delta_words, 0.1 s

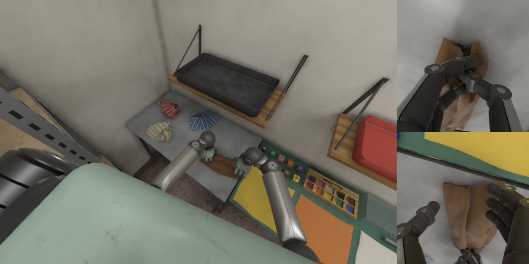R 238 789 321, 1 98 20, -33 20 -92, 70, tips 0 -45 145, 23 43 147, 0 43 147, -23 43 147. L 58 811 391, 6 100 8, 25 -9 96, 0, tips 0 3 142, 23 12 141, 0 -13 149, -23 9 141. Base. Head 23 54. Camera 842, 0 81 58, 100 0 0

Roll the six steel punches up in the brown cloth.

R right 6 up 5 near 1 ccw 1 tipleft 2 open 1t500500500i500500500m500500500r500500500 L right 0t500484490i500501500m500521491r500501500 B500500500 E499500
